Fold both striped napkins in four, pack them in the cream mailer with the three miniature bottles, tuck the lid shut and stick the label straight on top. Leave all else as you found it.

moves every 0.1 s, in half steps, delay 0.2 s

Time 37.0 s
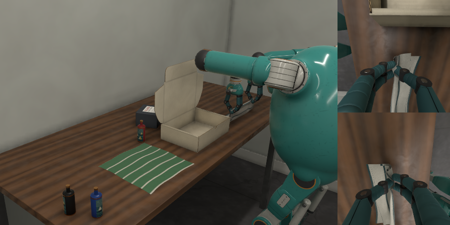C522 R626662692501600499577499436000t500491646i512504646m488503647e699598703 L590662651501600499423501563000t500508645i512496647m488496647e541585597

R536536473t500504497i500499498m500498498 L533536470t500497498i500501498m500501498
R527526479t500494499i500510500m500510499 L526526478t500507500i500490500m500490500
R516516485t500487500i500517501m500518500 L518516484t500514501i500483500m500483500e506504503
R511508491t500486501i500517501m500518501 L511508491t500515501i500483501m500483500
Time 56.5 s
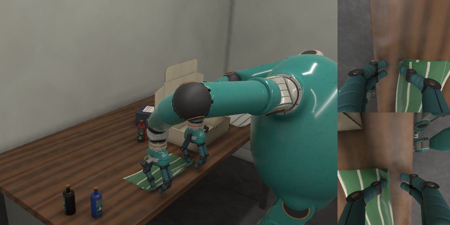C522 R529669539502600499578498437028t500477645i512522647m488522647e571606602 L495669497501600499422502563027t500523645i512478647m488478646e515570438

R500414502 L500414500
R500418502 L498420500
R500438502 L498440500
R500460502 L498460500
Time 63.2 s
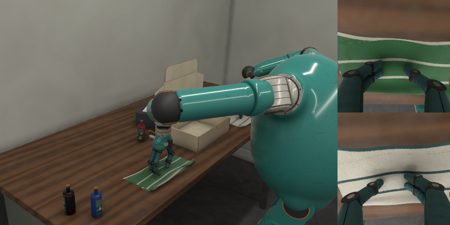C522 R607674673501600501566499575041t500470645i512528647m488528647e676589661 L498674531499600499565501576041t500530645i512471646m488472646e500585463

Rt500504500i500495500m500495500 L500504500
Rt500504500i500495500m500495500 Lt500496500i500504500m500505500
Rt500504500i500495500m500495500 Lt500496500i500504500m500505500
Rt500504500i500495500m500495500 Li500504500
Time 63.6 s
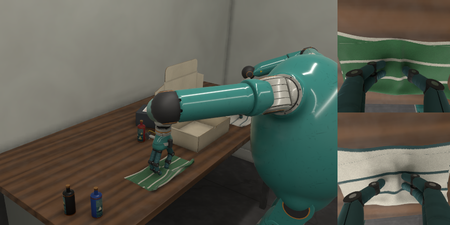C522 R607674673501600501566499575032t500474645i512523646m488523646e676589661 L498674531499600499565501576032t500526645i512476646m488477646e500585463

Rt500504500i500495500m500495500 Lt500497500i500504500m500505500
R502506500t500504500i500495500m500495500 Lt500497500i500504500
Rt500504500i500496500m500495500 Li500504500m500504500
Ri500496500m500495500 L500506498t500497500i500504500m500505500
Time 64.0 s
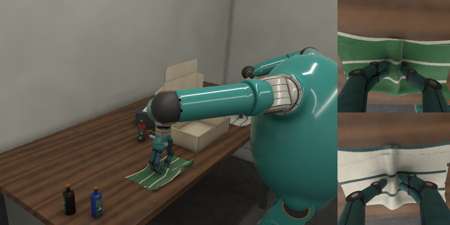C522 R607674673501600501566499575022t500478645i512517646m488517646e676589661 L498674531499600499565501576024t500523645i512481646m488482646e500585463

Rt500503500i500496500m500495500 Lt500497500i500504500
Rt500503500i500496500m500495500 Lt500497501i500504501m500504501
R500506500t500503500i500496500m500495500 Lt500497501i500504501m500504501
Rt500503500i500496500m500496500 Lt500497501i500504500m500505500
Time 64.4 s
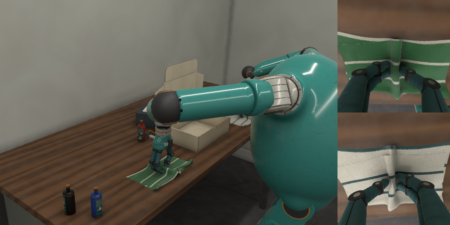C522 R607674673501600501566499575013t500482645i512512646m488512646e676589661 L498674531499600499565501576016t500519645i512485646m488486646e500585463

Rt500503501i500496501m500496501 Lt500496500i500505500m500506500
Rt500503501i500496501m500496501 L500506500t500495500i500505500m500506500
Rt500503501i500496500m500495500 Li500505500m500505500
Rt500504500i500495500m500494500 Lt500496500i500505500m500505500
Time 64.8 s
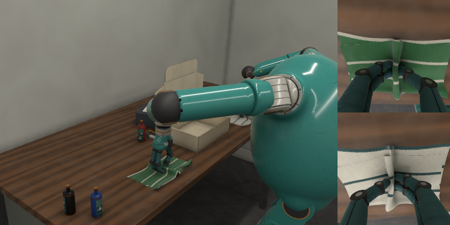C522 R607674674501600501566499575004t500485645i512508647m488507647e676589661 L498673531499600499565501576007t500516645i512490647m488492647e500585463

Rt500505500i500495500 Lt500496500i500505500m500505500
R502506500t500501499i500499499m500498499 L500504498t500496500i500505500
Rt500506498i500496498m500495498 Lt500499500i500501500m500502500
R500506500t500509497i500493497m500492497 Lt500495498i500504498m500505498
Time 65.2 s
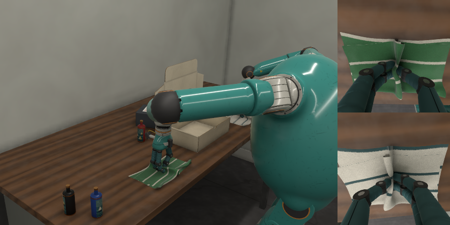C522 R607673674501600501566499575000t500487646i512505647m488503647e676589661 L498673531499600499565501576000t500513646i512495647m488496648e500585463

Rt500511496i500491497m500491496 Lt500491497i500507497m500508497
Lt500489496i500508497m500509496
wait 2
R502490500 L500490500
R502472500 L500472500
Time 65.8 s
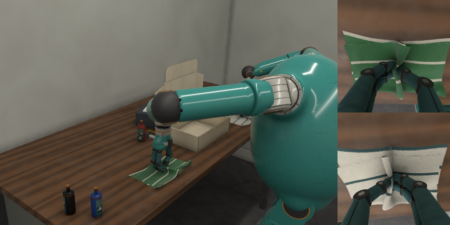C522 R607673674501600501566499575000t500487646i512504647m488503647e676589661 L498673531499600499565501576000t500512646i512496647m488497647e500585463

R500442500 L500442502
R500420498 L502422500
R500410498 L502410500
R500408500 L500406500
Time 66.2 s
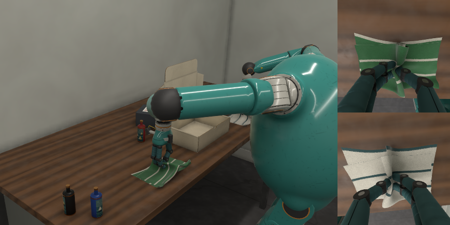C522 R608664673501600501566499575000t500487646i512504647m488503647e678582660 L498664531499600499565501576000t500511646i512496647m488498647e501579460

R500404500 L500404502
R500404500 L500404502
R500408500 L500408500
R500418500 L500418500i500508496e508462497
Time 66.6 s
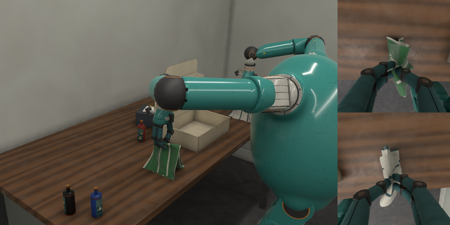C522 R607643673501600501566498575000t500487646i512504647m488503647e680571658 L498643531499600499565502576000t500511646i512496647m488498647e503570458

R500436500 L500436502
R500458500 L500458502
R498480500 L500480500
hold
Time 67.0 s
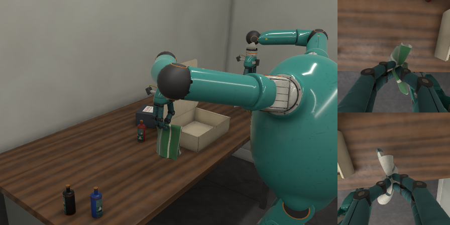C522 R608626673501600501566499575000t500487646i512504647m488503647e680566657 L498626531499600499565502576000t500511646i512496647m488498647e505564457

hold
hold
hold
hold
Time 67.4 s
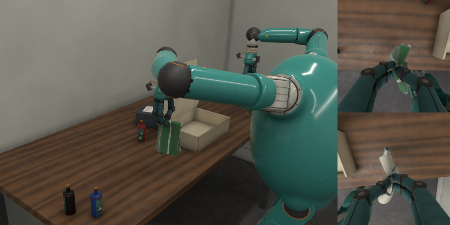C522 R607625673501600501566499575000t500487646i512504647m488503647e680566657 L498625531499600499565502576000t500511646i512496647m488498647e505564457

hold
hold
L500502500
hold
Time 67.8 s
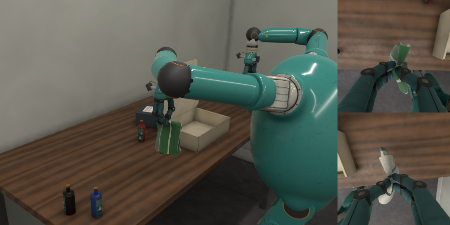C522 R607625673501600501566499575000t500487646i512504647m488503647e680566657 L498625531499600499565502576000t500511646i512496647m488498647e505564457

hold
hold
hold
hold
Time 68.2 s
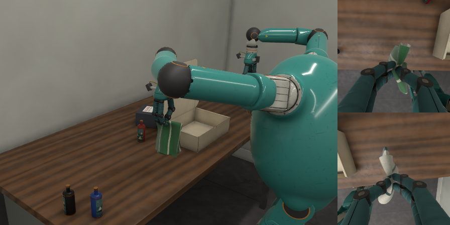C522 R607625673501600501566499575000t500487646i512504647m488503647e680566657 L498625531499600499565502576000t500511646i512496647m488498647e505564457

hold
hold
hold
R494498497 L504498516500498500500
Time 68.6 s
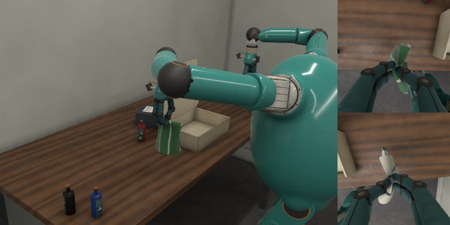C522 R607625673501600501566499575000t500487646i512504647m488503647e680566657 L498625531499600499565502576000t500511646i512496647m488498647e505564457

R483498490500498500500 L512496537
R468498483 L521494564500498500500
R455496476500496500500 L529492585
R451494473 L532492599502496500500
